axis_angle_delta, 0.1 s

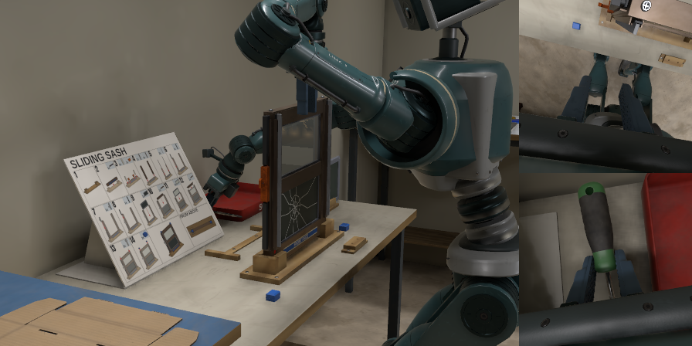R 699 -132 43, 54 4 -84, 11 -99 2, 25. L 275 149 380, 0 0 -100, 2 -100 0, 36. Base. Camera -308 1478 558, 45 -87 -21, -89 -46 0

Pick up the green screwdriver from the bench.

right position: 0.0 0.0 2.5; rotation: -0.01 0.28 -0.96 0.1; gripper: 0.0
left position: 0.0 0.0 2.5
